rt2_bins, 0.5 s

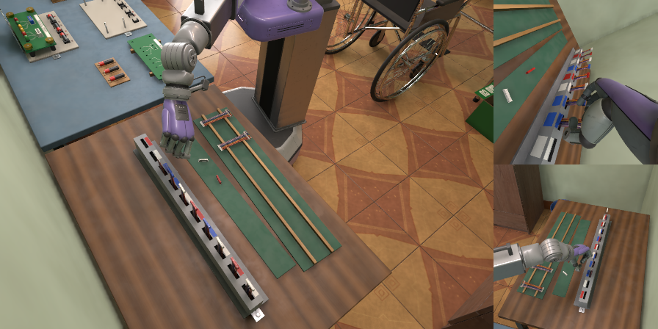R 551 571 909, 44 4 -90, -1 100 4, 11, tips 17 27 104, 17 69 105, 6 36 87, -9 31 78, -18 32 70. Base. Camera 648 1097 1593, -30 -50 -81, -90 43 7

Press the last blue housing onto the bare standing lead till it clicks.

0 136 129 103 126 70 119 225 128 128 128 128 128 128 128 128 128 128 128 128 128 128 128 128 128 128
